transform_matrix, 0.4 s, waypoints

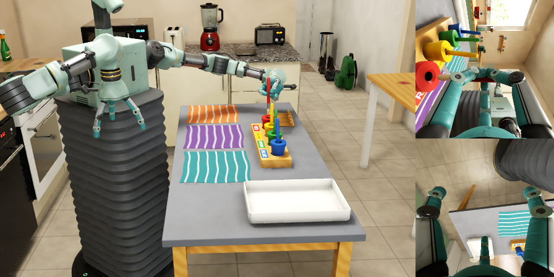R 342 -248 252, 0 0 -100, 0 100 0, 142, tips 0 -82 147, 71 41 147, -71 41 147. L 491 458 186, 39 -92 0, 46 19 87, 7, tips 0 10 145, 6 -1 144, -16 -8 146. Base. Camera 1314 -1033 739, -56 72 -41, 80 60 -3
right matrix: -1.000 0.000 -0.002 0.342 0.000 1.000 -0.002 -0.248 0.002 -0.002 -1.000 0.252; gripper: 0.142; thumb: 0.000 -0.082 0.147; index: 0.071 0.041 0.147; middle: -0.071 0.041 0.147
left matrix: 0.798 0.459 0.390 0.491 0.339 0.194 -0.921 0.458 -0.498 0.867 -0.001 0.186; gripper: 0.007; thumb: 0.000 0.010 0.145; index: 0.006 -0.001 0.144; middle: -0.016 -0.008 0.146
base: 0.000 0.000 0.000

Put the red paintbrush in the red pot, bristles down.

right matrix: -1.000 0.000 -0.002 0.342 0.000 1.000 -0.001 -0.248 0.002 -0.001 -1.000 0.252
left matrix: 0.798 0.460 0.391 0.492 0.340 0.193 -0.921 0.458 -0.499 0.867 -0.002 0.175; gripper: 0.000; thumb: 0.000 0.003 0.141; index: -0.006 -0.001 0.138; middle: -0.001 0.001 0.138
